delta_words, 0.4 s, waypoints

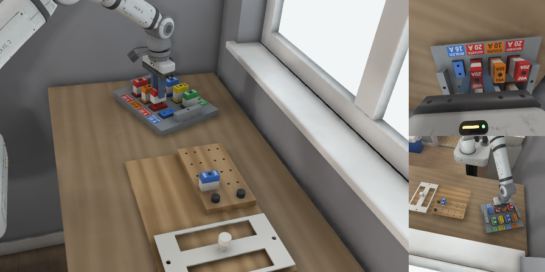R -96 698 1231, 1 100 1, -64 0 77, 23. Camera 776, 4 57 82, 100 -7 0

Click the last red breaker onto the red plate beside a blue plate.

R down 29 close 23
